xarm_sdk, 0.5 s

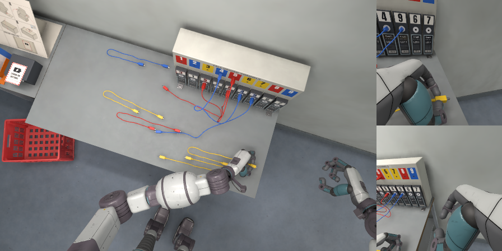R 651 -402 263, -8 59 -80, 100 5 -7, 13, tips 24 35 133, 26 82 135, 9 54 92. L 594 -198 32, 8 -59 -80, -99 -14 0, 2, tips 24 -40 133, 27 -70 135, 9 -55 83. Base. Camera 463 57 1286, 14 7 -99, 43 -90 -1
right.set_servo_cartesian([650.6, -402.1, 263.3, -175.3, -36.1, 89.9])
right.set_gripper_position(90)
right.move_thumb(24.1, 35.0, 133.5)
right.move_index(25.8, 81.7, 135.0)
right.move_middle(8.5, 54.2, 92.4)
left.set_servo_cartesian([594.1, -197.7, 31.7, -180.0, -36.6, -81.9])
left.set_gripper_position(13)
left.move_thumb(24.5, -40.2, 132.8)
left.move_index(27.2, -69.8, 135.3)
left.move_middle(9.0, -54.9, 82.5)
base.move(0.0, 0.0, 0.0)

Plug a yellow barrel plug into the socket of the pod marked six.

right.set_servo_cartesian([650.5, -402.1, 263.3, -175.3, -36.1, 89.9])
right.set_gripper_position(93)
right.move_thumb(24.0, 34.3, 133.3)
right.move_index(25.6, 82.2, 135.1)
right.move_middle(8.5, 54.3, 92.6)
left.set_servo_cartesian([606.0, -186.5, 71.8, -188.3, -36.6, -70.6])
left.set_gripper_position(0)
left.move_thumb(25.5, -48.2, 129.8)
left.move_index(28.8, -61.4, 131.6)
left.move_middle(8.9, -55.4, 80.9)
